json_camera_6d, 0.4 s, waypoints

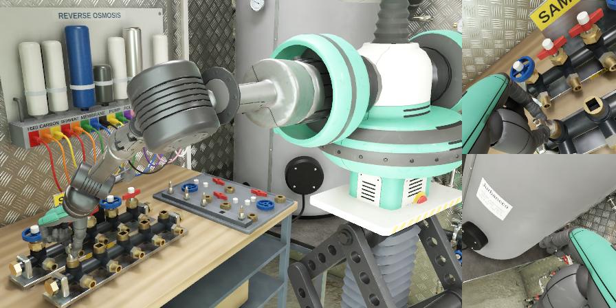R 453 -301 1241, -1 95 31, -13 -31 94, 96, tips 15 -12 123, 21 106 124, 4 106 125, -13 107 122, -28 104 102. L -341 203 919, -5 94 35, 84 23 -50, 0, tips 14 -37 123, 16 -56 126, 6 -44 69, -10 -41 62, -21 -40 56. Base. Camera 597, 1 -95 -32
{"right": {"position": [0.453, -0.301, 1.241], "rotation": [-0.992, 0.029, -0.125, -0.128, -0.311, 0.942], "gripper": 0.096, "thumb": [0.015, -0.012, 0.123], "index": [0.021, 0.106, 0.124], "middle": [0.004, 0.106, 0.125], "ring": [-0.013, 0.107, 0.122], "little": [-0.028, 0.104, 0.102]}, "left": {"position": [-0.341, 0.203, 0.919], "rotation": [0.545, -0.265, 0.795, 0.837, 0.228, -0.498], "gripper": 0.000, "thumb": [0.014, -0.037, 0.123], "index": [0.016, -0.056, 0.126], "middle": [0.006, -0.044, 0.069], "ring": [-0.010, -0.041, 0.062], "little": [-0.021, -0.040, 0.056]}, "base": [0.000, 0.000, 0.000]}

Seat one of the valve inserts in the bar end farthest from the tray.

{"right": {"position": [0.448, -0.302, 1.241], "rotation": [-0.992, 0.033, -0.123, -0.128, -0.311, 0.942], "gripper": 0.096, "thumb": [0.015, -0.012, 0.123], "index": [0.021, 0.106, 0.124], "middle": [0.004, 0.106, 0.125], "ring": [-0.013, 0.107, 0.122], "little": [-0.028, 0.104, 0.102]}, "left": {"position": [-0.342, 0.221, 0.921], "rotation": [0.545, -0.262, 0.796, 0.838, 0.212, -0.504], "gripper": 0.000, "thumb": [0.015, -0.042, 0.122], "index": [0.017, -0.048, 0.123], "middle": [0.006, -0.044, 0.068], "ring": [-0.010, -0.041, 0.062], "little": [-0.021, -0.040, 0.055]}, "base": [0.000, 0.000, 0.000]}
